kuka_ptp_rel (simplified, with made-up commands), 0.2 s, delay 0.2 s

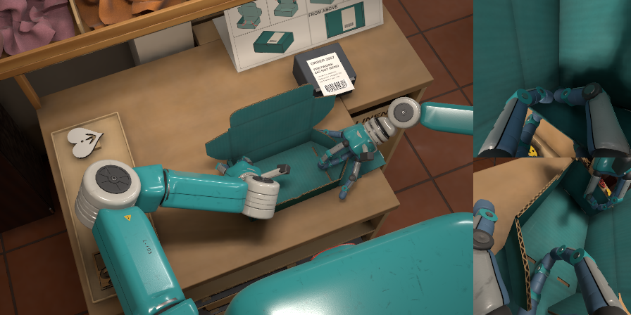R joints 45 56 -65 100 124 -41 16, 410 -118 29, -4 85 -53, 100 4 -1, 126, tips 0 -87 115, 6 0 122, 0 94 111, -3 0 122. L joints 86 31 -101 115 -144 81 -16, 455 82 44, 66 3 -75, -50 -73 -47, 18, tips 0 13 117, 7 0 120, 0 -19 120, -18 0 119. Torso joints 470. Base. Camera -56 225 1168, 43 -13 -89, -33 -94 -2

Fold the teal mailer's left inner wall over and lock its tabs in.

R: PTP_REL {A1 0.00, A2 0.11, A3 0.00, A4 0.19, A5 -0.05, A6 0.07, A7 0.08}
R: SET_thumb({thumb_x 0.0, thumb_y -4.5, thumb_z -3.0})
L: PTP_REL {A1 -0.57, A2 -0.34, A3 -0.40, A4 -0.53, A5 -0.71, A6 -0.23, A7 0.21}
L: GRIP(6.2)
L: SET_index({index_x 0.8, index_y 0.0, index_z 1.1})
L: SET_middle({middle_x 0.0, middle_y -2.3, middle_z 1.6})
L: SET_ring({ring_x -2.3, ring_y 0.0, ring_z 2.1})
